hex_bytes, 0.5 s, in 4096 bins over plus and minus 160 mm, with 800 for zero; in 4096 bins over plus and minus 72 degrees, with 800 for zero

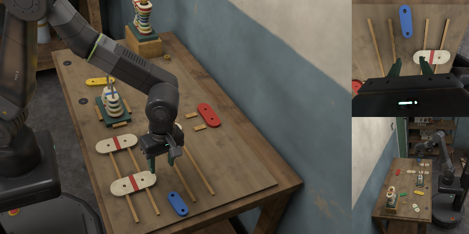R -12 734 614, 0 100 1, -87 0 -49, 49. Camera 823, 3 67 74, 100 -4 0

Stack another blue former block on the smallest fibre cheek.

C3D7D78F28018037D58EE
